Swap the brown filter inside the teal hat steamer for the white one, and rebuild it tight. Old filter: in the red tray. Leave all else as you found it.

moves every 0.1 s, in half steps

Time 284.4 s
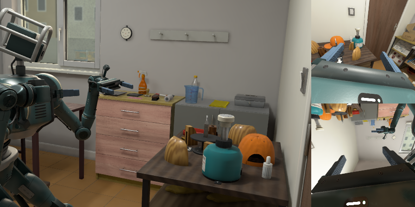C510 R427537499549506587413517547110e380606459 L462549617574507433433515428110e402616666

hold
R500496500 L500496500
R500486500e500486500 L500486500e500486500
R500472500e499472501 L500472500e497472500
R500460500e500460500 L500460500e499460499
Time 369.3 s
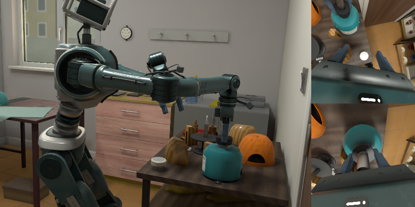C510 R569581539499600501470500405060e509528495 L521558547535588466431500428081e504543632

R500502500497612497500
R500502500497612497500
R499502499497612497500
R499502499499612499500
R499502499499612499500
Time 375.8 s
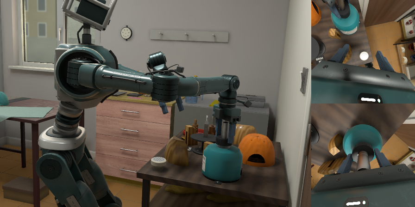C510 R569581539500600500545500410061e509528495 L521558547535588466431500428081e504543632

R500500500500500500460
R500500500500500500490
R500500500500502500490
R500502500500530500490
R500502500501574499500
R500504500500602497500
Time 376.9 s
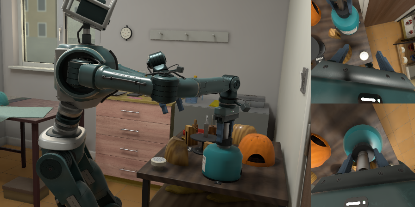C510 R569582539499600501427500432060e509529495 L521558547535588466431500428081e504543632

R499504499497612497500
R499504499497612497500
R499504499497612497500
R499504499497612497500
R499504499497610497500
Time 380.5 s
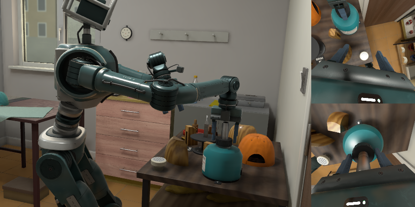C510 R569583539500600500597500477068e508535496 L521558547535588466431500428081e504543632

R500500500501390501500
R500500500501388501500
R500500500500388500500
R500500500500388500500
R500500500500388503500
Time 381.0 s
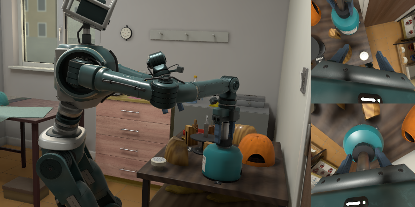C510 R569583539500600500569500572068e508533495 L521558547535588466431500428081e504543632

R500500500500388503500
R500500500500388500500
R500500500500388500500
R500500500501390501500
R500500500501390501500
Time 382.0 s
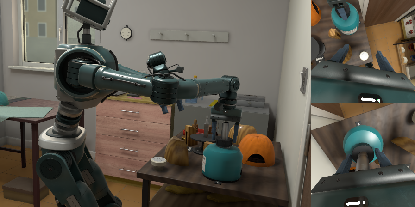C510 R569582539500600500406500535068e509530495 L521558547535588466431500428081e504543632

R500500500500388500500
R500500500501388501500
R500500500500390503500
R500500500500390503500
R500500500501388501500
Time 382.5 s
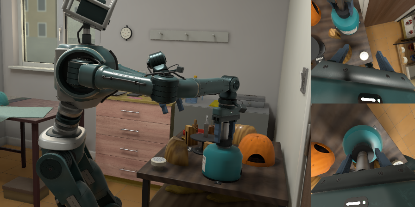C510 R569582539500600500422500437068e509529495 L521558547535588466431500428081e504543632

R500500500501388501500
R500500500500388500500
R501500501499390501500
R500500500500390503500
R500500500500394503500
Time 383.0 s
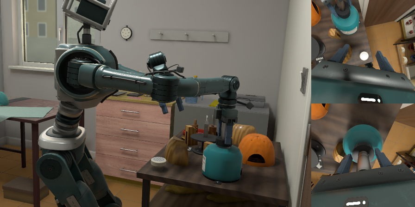C510 R569582539500600500514500401068e509528495 L521558547535588466431500428081e504543632

R500500497500430500500
R500500500500472500500
hold
hold
R500500500500500500460
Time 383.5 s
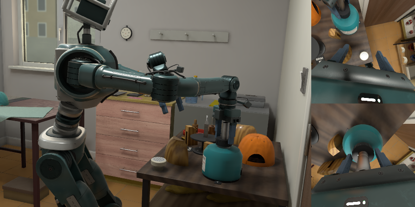C510 R569582539500600500544500410068e509528495 L521558547535588466431500428081e504543632

R500500500500500500460
R500500500500500500460
R500500500500502500490
R500500500500506500490
R500500500500542500490
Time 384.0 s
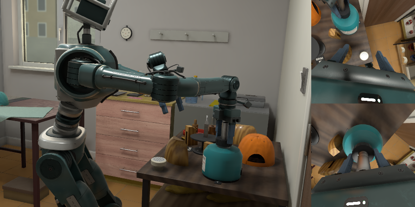C510 R569582539500600500540500408060e509528495 L521558547535588466431500428081e504543632

R500502500500584500500
R500502500500608497500
R500502500500612497500
R500502500499612499500
R500502500499612499500
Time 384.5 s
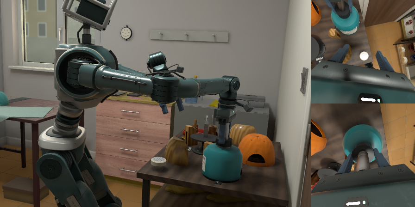C510 R569582539499600501445500416060e509529495 L521558547535588466431500428081e504543632

R500502500497612497500
R500502500497610497500
R499502499497612497500
R499502499499612499500
R499502499497610497500
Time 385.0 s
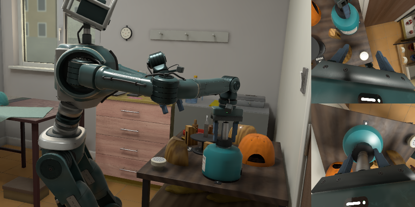C510 R569583539499600501400499505060e509530495 L521558547535588466431500428081e504543632

R499502499497612497500
R499502499497612497500
R499502499497612497500
R499502499496612496500
R499502499494610497500
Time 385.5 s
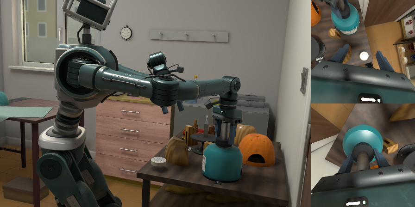C510 R569583539499600502454498589060e508531495 L521558547535588466431500428081e504543632

R499502499494610497500
R499502499494610497500
R499502499493612498500
R499502499493612498500
R499502499494610500500
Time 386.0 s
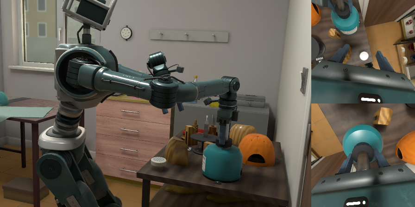C510 R569583539501600502553497585060e508533494 L521558547535588466431500428081e504543632

R499502499493612501500
R497502500494610503500
R497502500497612503500
R499502501497612503500
R499502501497610503500
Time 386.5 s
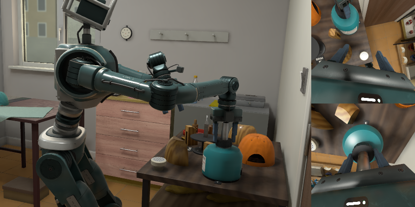C510 R569583539501600501600499498060e508534494 L520558547535588466431500428081e504543632

R499502501499610501500
R499502501500608503500
R500502500500570503500
hold
R500502500500504503500
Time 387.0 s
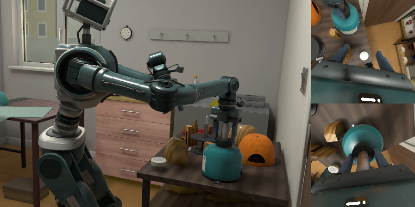C510 R569583539501600500580499440060e508536496 L520558547535588466431500428081e504543632

hold
R500502500501500501510
R500502500501500501508
hold
hold
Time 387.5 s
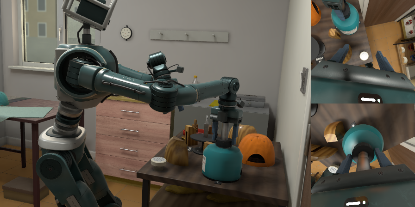C510 R569583539500600500580500440068e508536496 L521558547535588466431500428081e504543632

R500500500499496501500
R500500500499458501500
R500500500500416500500
R500498500501394501500
R500498500501388501500
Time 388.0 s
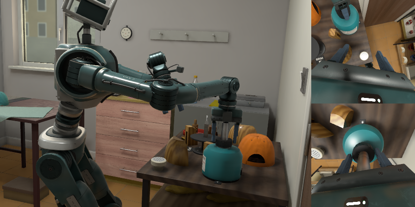C510 R569583539500600500600500498068e508535496 L521558547535588466431500428081e504543632

R500500500501390501500
R500500500501390501500
R500500500500390500500
R500500500500388500500
R500500500500388503500
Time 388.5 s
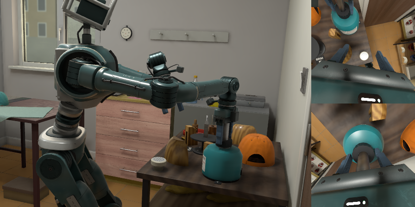C510 R569583539500600500553500585068e508533495 L521558547535588466431500428081e504543632

R500500500500386503500 L500502500
R500500500501388501500 L492518500499496499500
R500500500501390501500 L482538498497494497500
R500500500500388500500 L473554498496492496500
R500500500500388500500 L469564499496490496500
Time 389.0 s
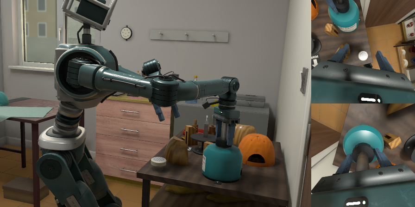C510 R569583539500600500454500589068e508532495 L516567546539586466434500425081e503547633

R500498500501388501500 L465576500495488494500
R500498500500388503500 L465586500495488494500
R500500500500388503500 L472590499496492496500
R500500500501388501500 L480588499497494497500
R500500500501388501500 L492576500
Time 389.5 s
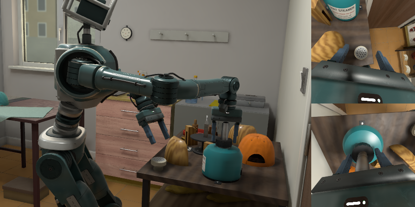C510 R569583539500600500400500505068e508530495 L509590546545583467441500419081e497560636

R500500500501390501500 L497560500
R501500501501388501500 L500552500
R500500500500388500500 L500544500
R500500500499388501500 L500528500
R500500500500388503500
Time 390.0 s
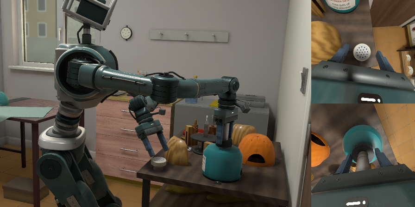C510 R569583539500600500445500417068e509529494 L509601546545583467441500419081e494566638

R500500500500390503500
R500500500501388501500
R500500500501388501500
R500500500501394501500
R500500500500430500500
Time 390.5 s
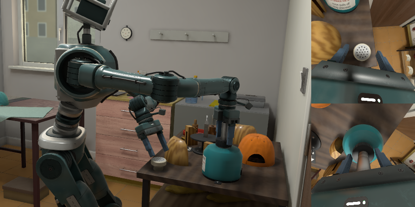C510 R569583539500600500539500408068e509529494 L509601546545583467441500419081e494566638

hold
R500500500500496500500
hold
hold
R500500500500500500460 L500500500500500500492
R500500500500500500460
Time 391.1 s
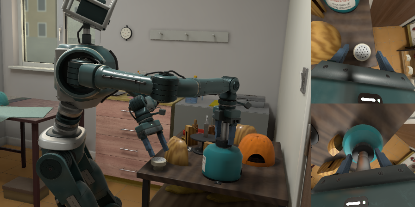C510 R569583539500600500544500410065e509528494 L509601546545583467441500419078e494566638

R500500500500500500460
R500500500500502500490
R500500500500504500490 L500502500
R500500500500528500490 L503518497
R500502500500556500500 L506534495
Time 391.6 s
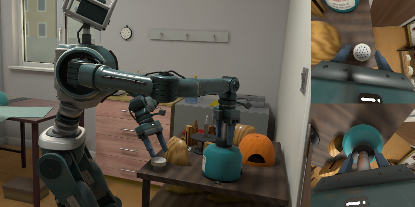C510 R569583539500600500536500407060e509528494 L509602546545583467441500419073e493566638

R500502500499572499500 L505542493
R500502500499574499500 L503544494
R500502500499574499500 L501540499
R500502500499572499500 L500530500
R500502500499574499500 L500518500
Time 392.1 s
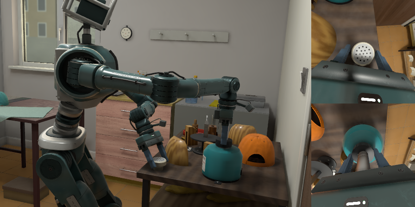C510 R569583539500600501470501405060e509529495 L510613545545583467441500419073e491570637

R500502500499574499500
R500502500497574497500
R500502500497574497500
R500502500499574499500
R499502499499572499500
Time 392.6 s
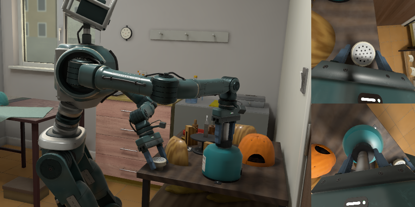C510 R569583539500600501420500441060e509530495 L510614545545583467441500419073e491570638

R499502499499574499500
R499502499499576499500
R499502499499574499500
R499502499499574499500
R499502499497574497500
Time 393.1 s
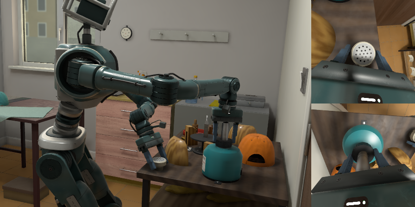C510 R569583539500600501401499512060e508530495 L510614545545583467441500419073e491570638

R499502499496574498500
R499502499496576498500
R499502499497578497500
R500500500500490500500
R499500499501464501490
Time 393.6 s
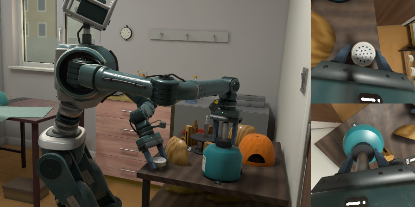C510 R569583539500600501413500549060e508531495 L510614545545583467441500419073e491570638

R499500499501486501490
R499500499500502503490
R499500499500502503490
R499500499501502501510 L500500500500500500460
L500500500500500500460
L500500500500500500460
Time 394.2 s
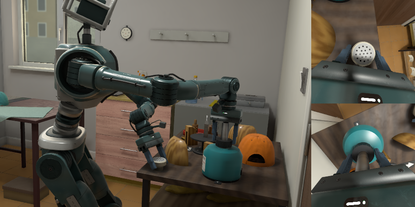C510 R569583539500600501410500543070e508531495 L510614545545583467441500419063e491570637

L500500500500500500460
L500500500500500500490
L500500500500500500490
R500496500 L500498500500500500490
R500484500 L500484500
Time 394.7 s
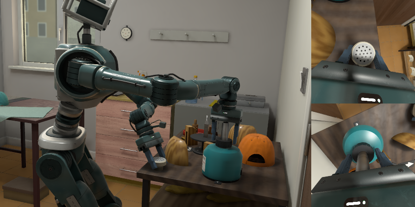C510 R569583539500600501410499543070e508531495 L510613545545583467441500419059e491570638

R500468500 L500466500
R500452500 L500448500
R500438500 L501436499
R501428501 L507422499
R501426499 L517412498
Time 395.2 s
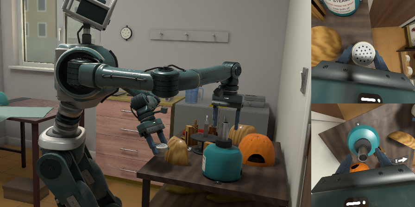C510 R569567539500600501410499543070e509524495 L511597545545583467441500419059e494565636

R501432483499502496500 L536410494
R503440462498506489500 L556416492500498500500
R505456432498512480500 L574424489
R506472407498516472500 L583432489501498499500
R507480393498518469500 L588436489
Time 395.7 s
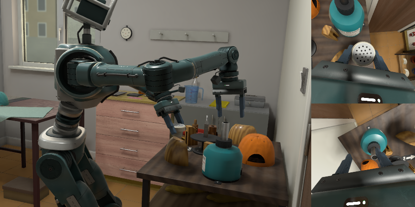C510 R570555522517599499416515552070e503519483 L529575543545583468442500419059e501552632

R507480393496518469500 L587438488500498500500
R507482401497516470500 L583442489
R506482407497514473500 L575446490499498499500
R505484420497514476500 L561454492
R504486431497512479500 L553460495499498499500
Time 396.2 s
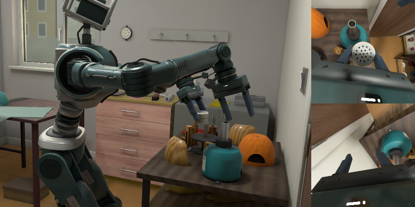C510 R572550498541591492431537562070e489520465 L549561540545583468443500418059e504540626

R504488442498510483500 L545468496
R503490451498508486500 L536476494
R501494472 L521484497
R500498492500502497500
R501500501
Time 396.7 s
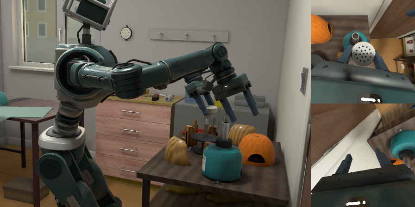C510 R573548489548587489437543565070e483521460 L555557539546583468443500418059e505535623

hold
hold
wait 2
L521500499
L544500495
L557500491
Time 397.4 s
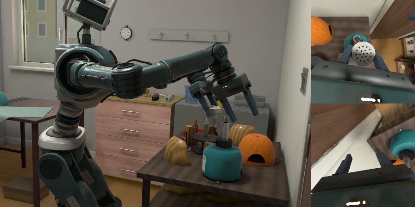C510 R573548489548587489437543565070e483521460 L559557539545583468443499418059e505534621

L558502492
L550502495
L540506496
L524514497
L510520499
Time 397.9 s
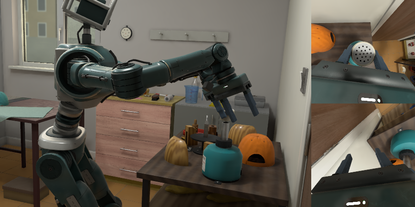C510 R573548489548587489437543565070e483521460 L571558538545583468443499418059e504531614

L501524499
L500524500
L500522500
L500520500
L500518500
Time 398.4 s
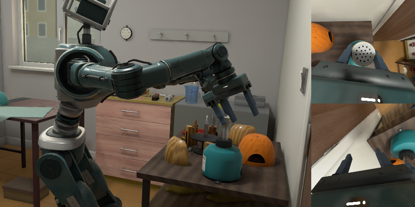C510 R573548489548587489437543565070e483521460 L572564538546583468443500418059e503534615

L500522500
L500526500
L500528500
L500528500
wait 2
L500518500
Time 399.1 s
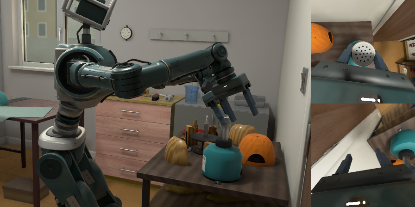C510 R572548489548587489437543565070e483521460 L571565538547582468443500418059e503534615

L500510500
L500504500
L500500500
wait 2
L500500500501498501517
hold
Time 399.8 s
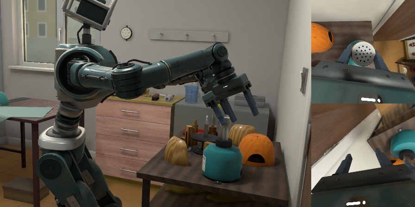C510 R573548489548587489437543565070e483521460 L571565538546583468443499418063e503534615

hold
hold
L494492503
L488478508
L481464515
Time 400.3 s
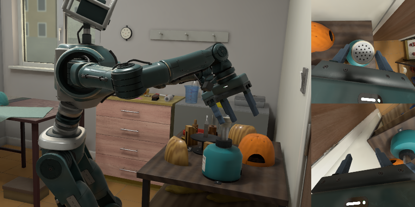C510 R573548489548587489437543565070e483521460 L570563538546583469444500417076e504533616

L475458517
L465456524
L453456532e508502544
L446462539e507508548
L443472539
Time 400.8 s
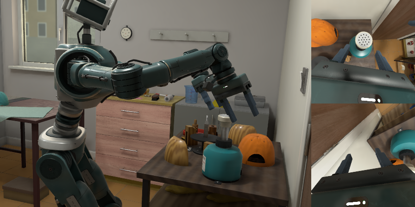C510 R573548489548587489437543565070e483521460 L560551546546583468444500417076e506532627

L446480536
L453486532
L461488528
L464490525
L474494519
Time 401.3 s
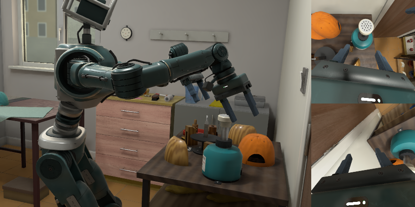C510 R573548489548587489437543565070e483521460 L547546554546583468444500417076e506534637

L487498509
hold
hold
hold
hold
